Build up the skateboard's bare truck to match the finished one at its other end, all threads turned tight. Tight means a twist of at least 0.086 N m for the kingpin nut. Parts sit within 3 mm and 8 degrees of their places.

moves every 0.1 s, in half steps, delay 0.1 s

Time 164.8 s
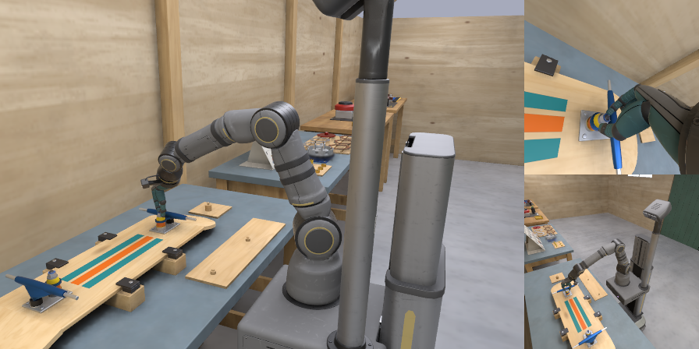C517 R426613528500600500449500586011t512523604i513556605m506537554e506539472

Rm499500505
hold
Rm500500502
hold
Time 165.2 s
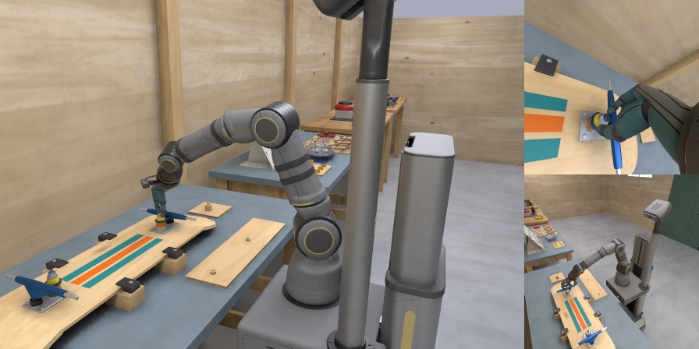C517 R426613528500600500449500586013t513521604i513558605m505536561e506539472

Rm500500501
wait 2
R499500503500480500500
R499500503500462500500t500504499i500495499
R499500503500462500500t500501500i500499500
Rt500502500i500497500
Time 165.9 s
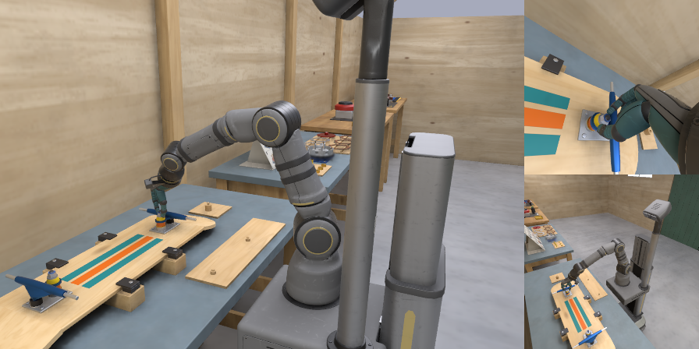C517 R425613529500600500439500579011t513522604i513556605m505536562e506538473

Rt501508499i501492498m500500498
Rt500499500i499500500m500501500
Rt500504499i500495499
Rt499497501i499504501
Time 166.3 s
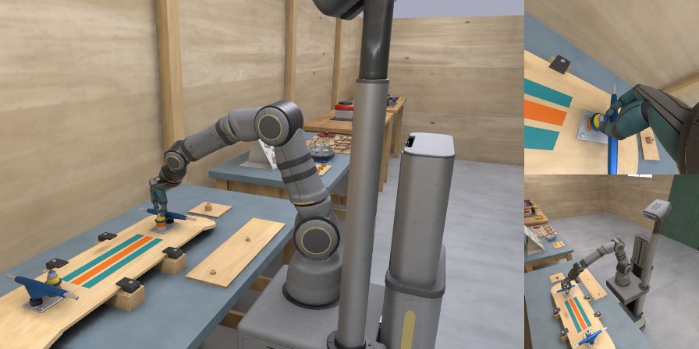C517 R425613529500600500434500575007t513525603i513553604m505536561e508538474

Rt500501501i500498501m500500501
R500498500498504501500t500502501i500498501
Ri500496500
R500498500500506500500t500504500i501494500
R501500502500508500500t500504500i500499500
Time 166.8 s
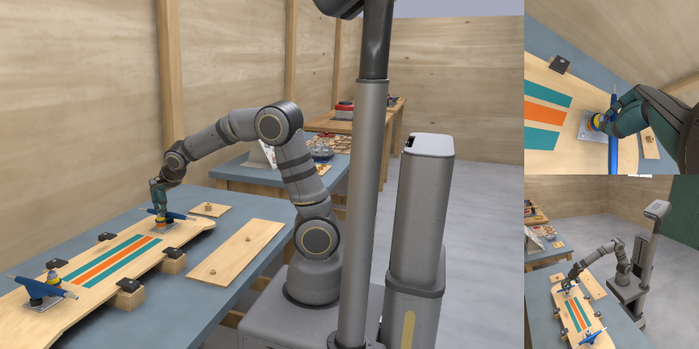C517 R425613529500600500435500576005t513526604i513552606m505537562e508538474

R501500502500512500500t500502499i501496499
R500500500500526500500t501508497i502490496m500500498
R500500500500548500500t501514495i502484494m500500497
R500500500500570500500t501516494i502483493e459516470
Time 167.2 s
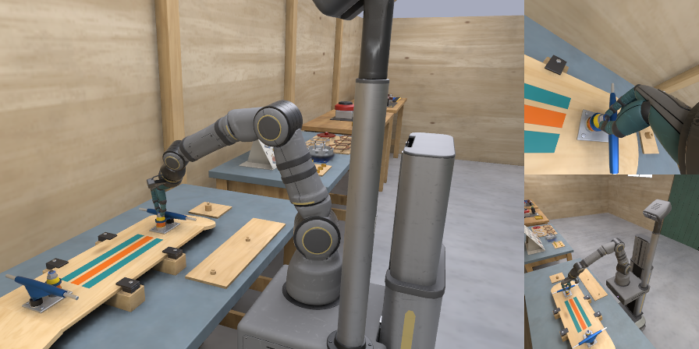C517 R425613529500600500440500580003t513528604i514551606m505537562e507538473

R500500500500584500500t502515495m500500497
R500498500502584499500
R500498500502574499500t504515495i503484494m500500497
R502498499502554499500
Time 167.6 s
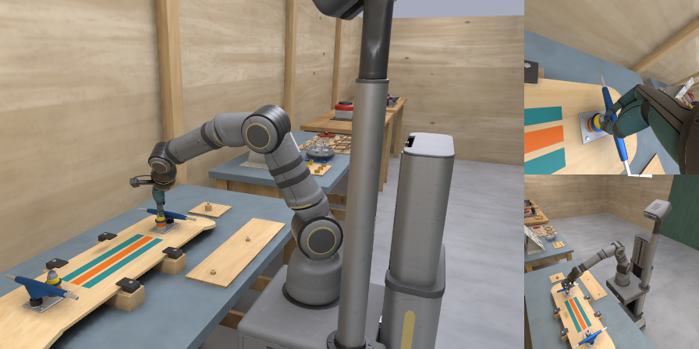C517 R425613528500600499477501597002t511528604i513550605m505537558e500541469

R502498499500532500500
Rt506515495m500500498
hold
hold
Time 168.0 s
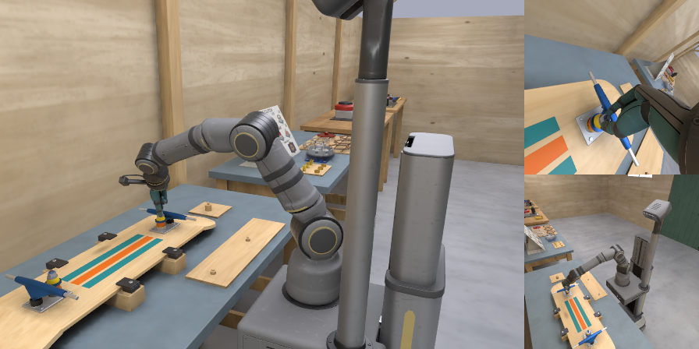C517 R425613528500600500501500600002t510529604i514550605m505537556e495544467

Rt507515495m500500498
Rt505511497i501488496
Rt502504499i500496499m500500499
Rt499500500i500501500m500500501
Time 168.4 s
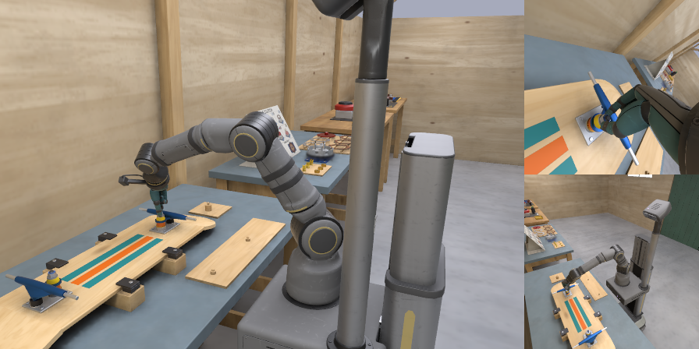C517 R425613528500600500502500600003t511528604i514550605m505537554e494544467

Rt499499500i500501500
R501500502t500498500i500501500
R501500502t500497500i500501500
Rt501494500i500505499m500500502
Rt501495500i499506499m500501503
Rt502496500i499504499m500500505
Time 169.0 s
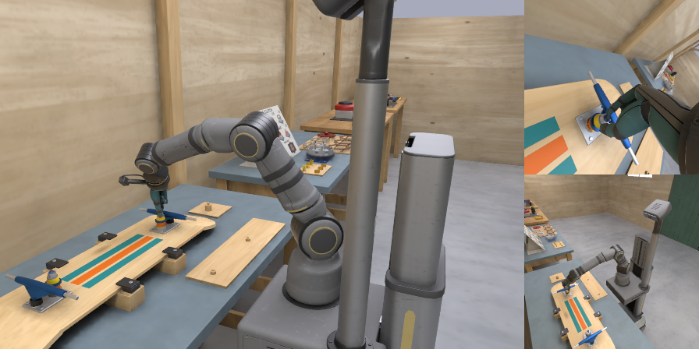C517 R425613528500600500501500600010t510524604i514555605m505537556e494544467

Ri499502500m500500505
Rt502499500m500499503
Rm500499502
Rm500500501
Rm500500501
hold
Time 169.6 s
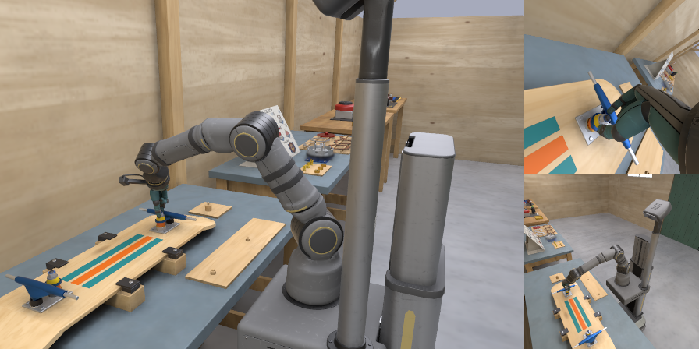C517 R425613528500600500501500600014t513521604i513559605m505537562e494544467

hold
R501500502500458500500
R499500503500424500500t500505499i500495499
R501498502500424500500t500501500i500499500
R501498502501452502500t500503500i500497500
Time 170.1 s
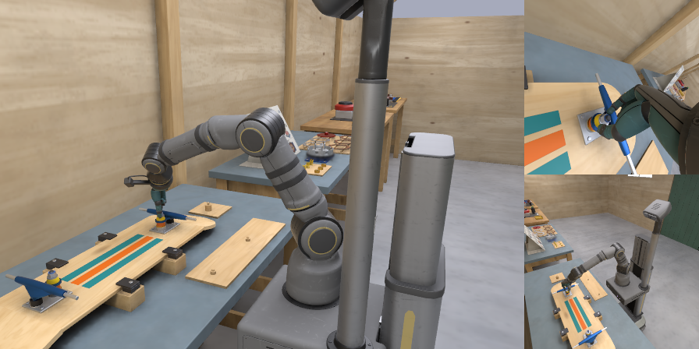C517 R425613529500600500478501598011t513523604i513556605m505536562e498542468

R500498500t501508498i501492498m500500498
R500500500500494500500t500501500i500499500m500500501
Rt500506499i500494499m500500499
Rt499495501i499504501m500500501
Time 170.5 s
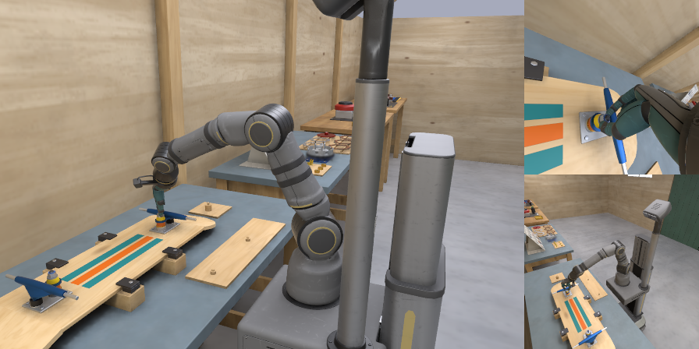C517 R425613528500600500464500593006t513526603i513553604m505536561e502540469

Rt500496501m500500501
Rt500495501
Rt500498501
R499500503
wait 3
R500500500500502500500t500504499i500498500
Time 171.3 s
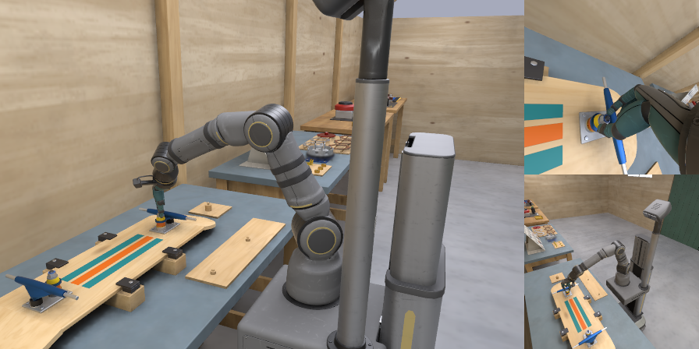C517 R425613529500600500464500593011t513522605i513556605m506536562e502540470

R500500500500506500500t500507499i500496500
Rt500506500
R501500502500508500500i501496500
R501500502500510500500t500498500i500496500
R499500503500512500500i500496500
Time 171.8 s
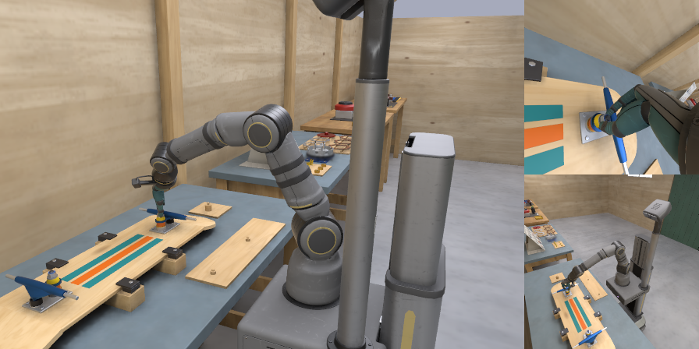C517 R425613528500600500467500594005t513527605i513552605m506536562e502540469

R499500503500516500500t501507498i501496499m500500499
R501500502500520500500t501514496i502490496m500500497
R500500500500518500500t502518494i503486494
R500500500500516500500i502486494m500500497
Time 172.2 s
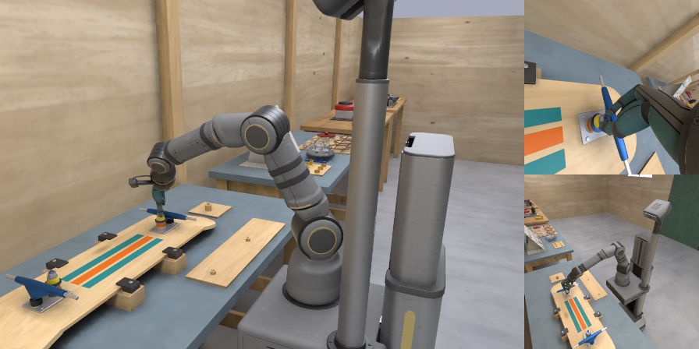C517 R425613529500600500475500597003t513527604i513550605m506536561e500541469

R500500500500512500500m500500497
R501500502500510500500
R501500502500508500500m500500497
R501498502500508500500
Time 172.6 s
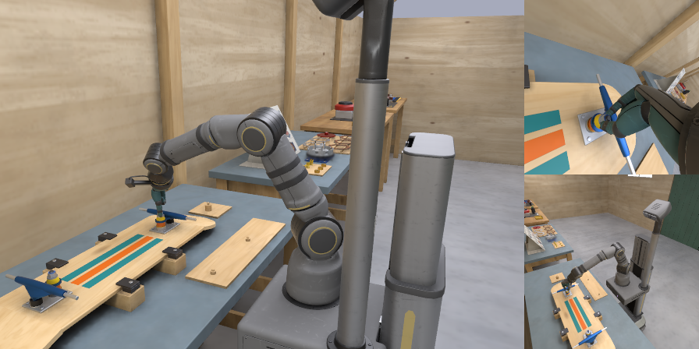C517 R425613528500600500483500598002t512528604i513550605m506537558e498542468

R501498502500508500500
R501498502500510500500t504516495m500500498
R501500502500510500500
R501500502500510500500
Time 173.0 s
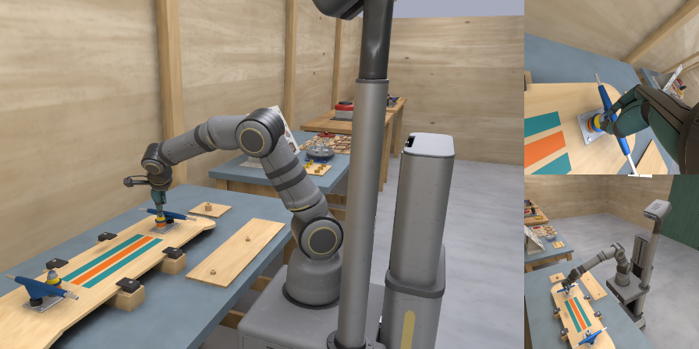C517 R425613528500600500487500599002t511528604i513550605m506537556e497543468

R501500502500508500500m500501498
R501500502500508500500
R501500502500510500500
R501500502500510500500
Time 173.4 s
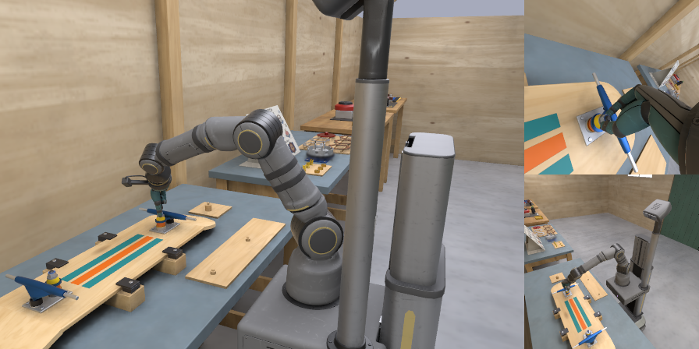C517 R425613529500600500492500600003t511528604i513550605m506537553e496543467

R501498502500510500500
R501498502500508500500
R501500502500508500500t506517494i502487495
R501500502500508500500
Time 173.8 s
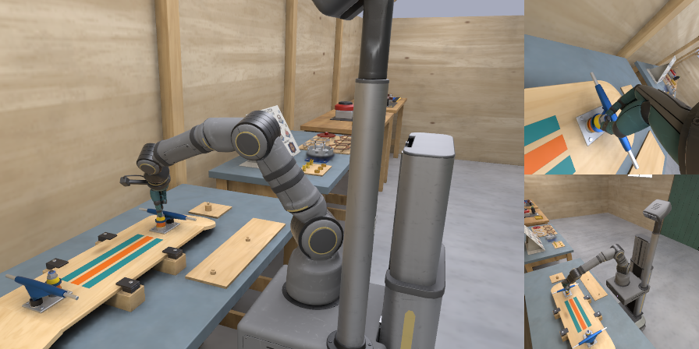C517 R425613529500600500497500600003t511528604i513550605m506538553e495544467

R501500502500510500500
R501500502500510500500
R501500502500510500500
R501500502500510500500
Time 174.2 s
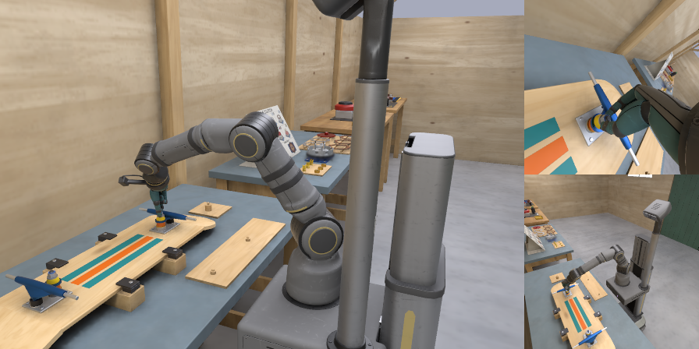C517 R425613529500600500502500600003t511528604i513550605m506538553e494545467

R501500502500510500500
R501500502500510500500
R501498502500508500500
R501500502500508500500
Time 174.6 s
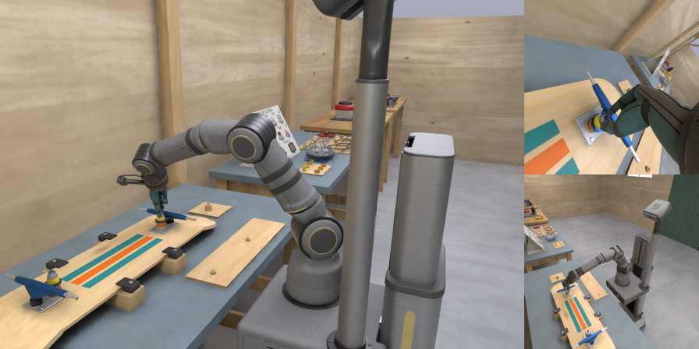C517 R425613529500600500507500600003t511528604i513550605m506538553e493545467

R501500502500508500500
R501500502500510500500t507517494i502488496
R501498502500510500500
R501500502500510500500
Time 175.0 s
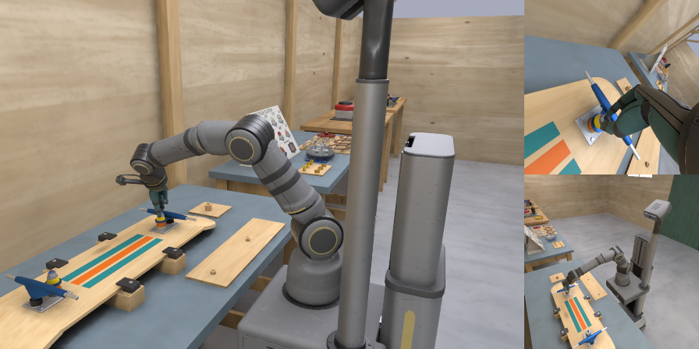C517 R425613529500600500512500599003t511528604i513550605m506538553e492546467

R501500502
hold
hold
Rt506513496i501490497
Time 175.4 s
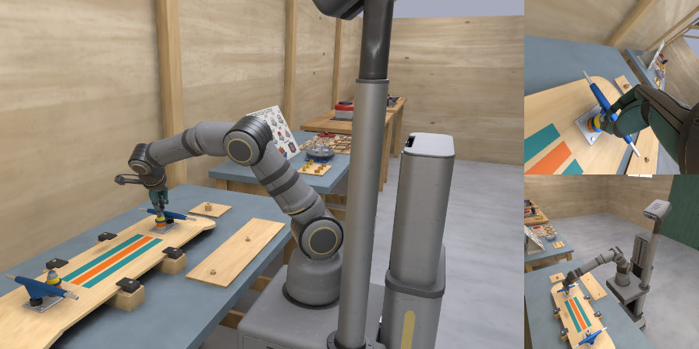C517 R425613528500600500516500599003t511528604i513550605m506538553e491547467

Rt502505499i500497499
Rt500499500i500501500
Rt500499500i500501500
Rt501498500i500502500
Rt501498500i500502500
Rt501494500i500506500m500500501
Rt501495500m500499505
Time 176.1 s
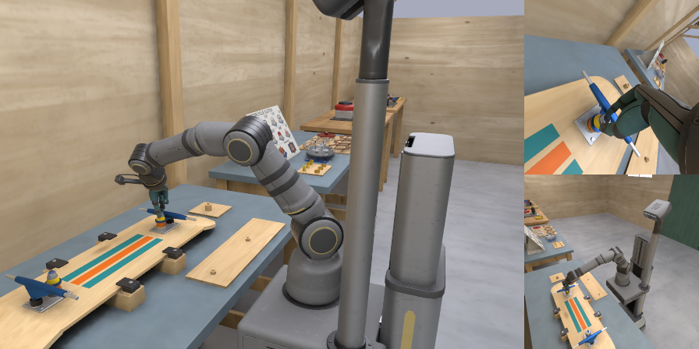C517 R425613529500600500516500599007t511525605i513553605m506538553e491547467

Rm500500505
Rt501499500i499501500m500500505
Rm500500505
Rt501500500
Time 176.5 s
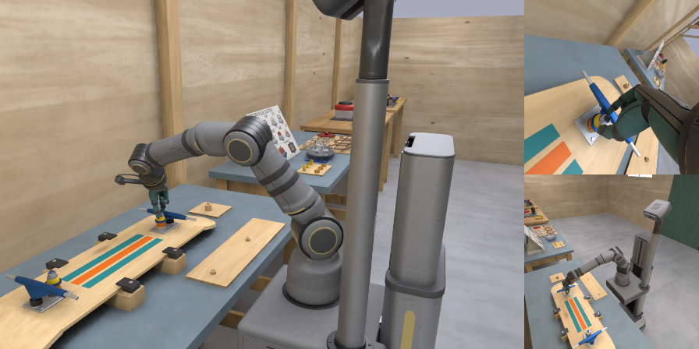C517 R425613529500600500516500599014t512521605i513558605m506537558e491547467

hold
hold
Rm499500501
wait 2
R500488500t500495500i500505500
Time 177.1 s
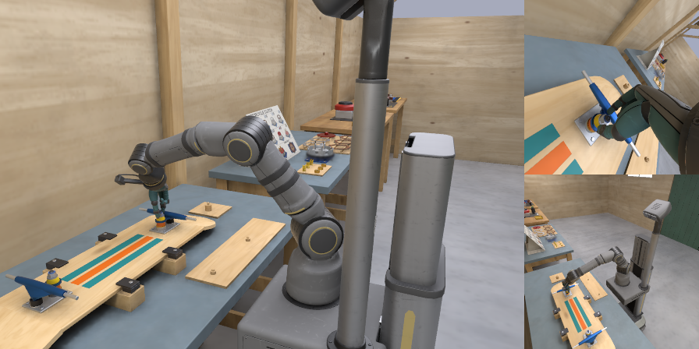C517 R425613529500600500516500599014t513521605i513558605m505537562e491547467

R502476499t500489500i500511500
R509452495500492500500t500484500i500516500
R520436491500482500500t500486500i500514500
R541424480500464500500i500508500
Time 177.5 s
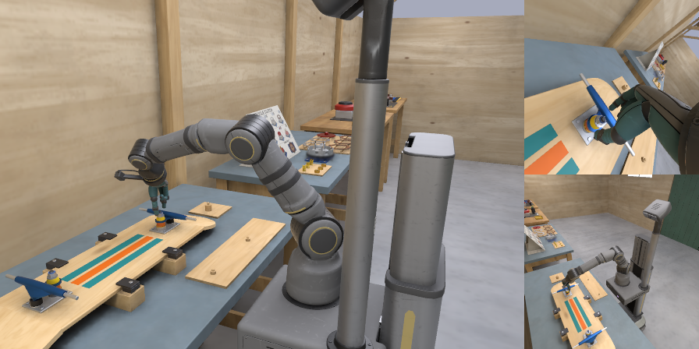C517 R426609528500600500514500599031t512509605i513570606m505537562e492546467

R561424469499450498500
R568430463499444498500
R565442465499446498500
R549456473500458500500
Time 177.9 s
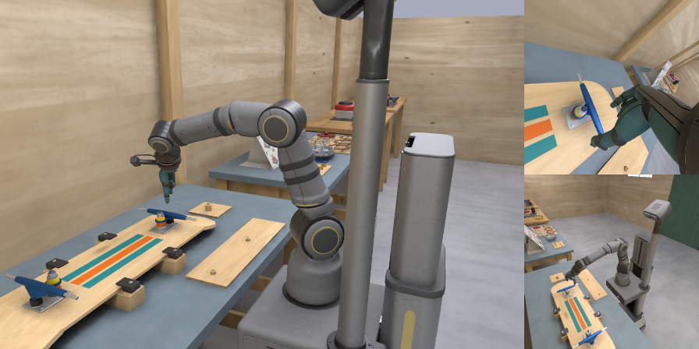C517 R435597523500600500488500599040t512503605i513575605m505537562e509537467

R534470484500472500500
R518484490500484500500
hold
R502498499
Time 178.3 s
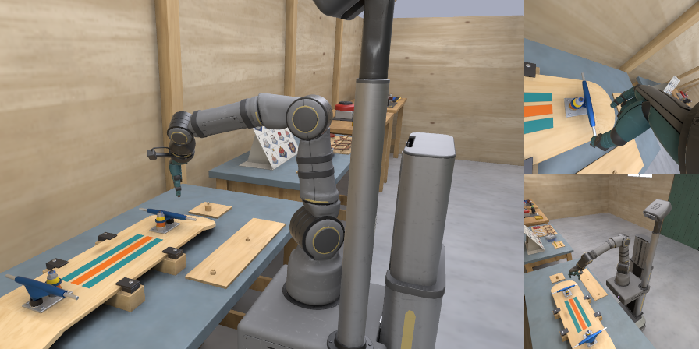C517 R440592520500600500472499596041t513503605i513575605m505537562e524534471

hold
hold
hold
hold
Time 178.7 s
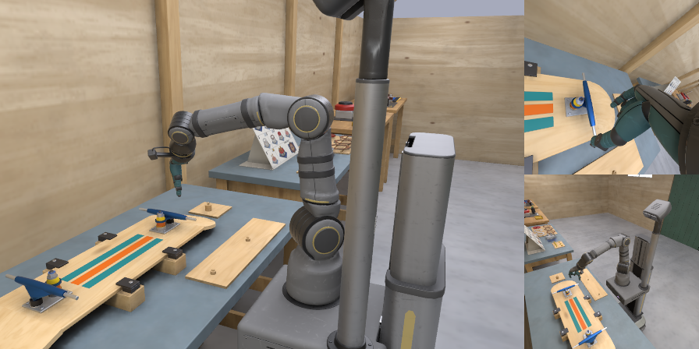C517 R441592520500600500471500596041t513503605i513575605m505537562e525534471

hold
hold
hold
hold
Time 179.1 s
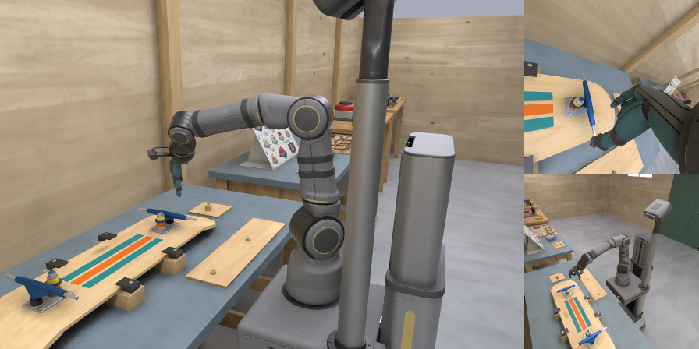C517 R440592520500600500471500596041t513503605i513575605m505537562e525534471

done
